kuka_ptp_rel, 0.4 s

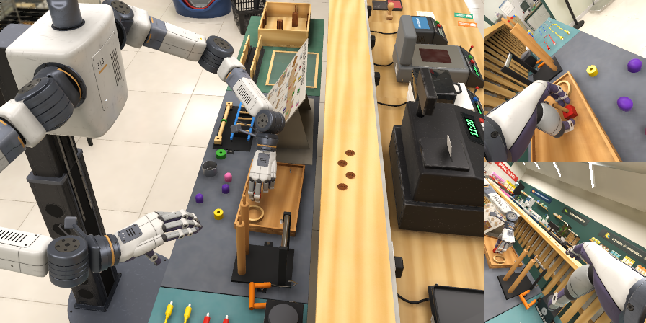R joints 114 120 -120 113 151 -43 -82, 399 -421 1112, 49 42 -77, 59 49 64, 96, tips 15 -12 123, 21 106 124, 4 106 125, -13 107 122, -28 104 102. L joints 58 27 -84 76 97 -51 -57, 515 28 844, -3 -1 -100, 5 100 -1, 34, tips 15 -23 124, 24 -71 125, 6 -72 125, -10 -40 63, -22 -39 57. Torso joints 793. Camera 659 -1074 1887, -13 76 -64, 99 15 -2

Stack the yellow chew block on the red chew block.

R: PTP_REL {A1 0.01, A2 0.05, A3 0.00, A4 -0.01, A5 0.01, A6 -0.05, A7 -0.03}
L: PTP_REL {A1 6.09, A2 3.15, A3 -1.81, A4 10.35, A5 -1.04, A6 -0.84, A7 10.31}
L: GRIP(38.8)
L: SET_thumb({thumb_x -0.1, thumb_y 2.4, thumb_z -0.1})
L: SET_index({index_x -0.1, index_y -2.5, index_z 0.0})
L: SET_middle({middle_x -0.1, middle_y -2.2, middle_z 0.0})
L: SET_ring({ring_x 0.1, ring_y 0.0, ring_z 2.4})
L: SET_little({little_x -0.3, little_y -0.4, little_z 1.0})
